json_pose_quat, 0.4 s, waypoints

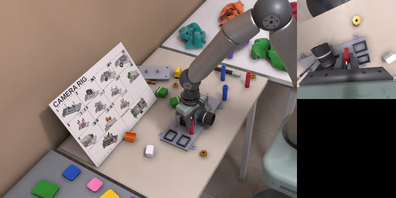R 435 139 68, 1 0 -100, 25 97 0, 20. Base. Camera -24 941 1063, 47 -57 -68, -83 -55 -10
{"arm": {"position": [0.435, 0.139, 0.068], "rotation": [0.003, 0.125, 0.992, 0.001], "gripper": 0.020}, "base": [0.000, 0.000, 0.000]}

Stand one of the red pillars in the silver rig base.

{"arm": {"rotation": [-0.001, 0.129, 0.992, 0.000], "gripper": 0.035}}
